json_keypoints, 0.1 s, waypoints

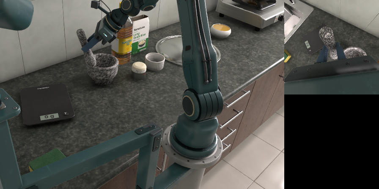R 505 11 194, 48 50 -72, 72 -69 0, 27. Camera -316 583 717, 55 -60 -59, -69 -72 8
{"arm": {"points": [447.4, -48.9, 281.1, 487.9, 27.1, 194.3, 521.7, -5.0, 194.5]}}

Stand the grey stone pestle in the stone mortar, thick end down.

{"arm": {"points": [457.8, -76.0, 282.3, 511.8, -12.1, 195.7, 525.5, -26.6, 195.8]}}
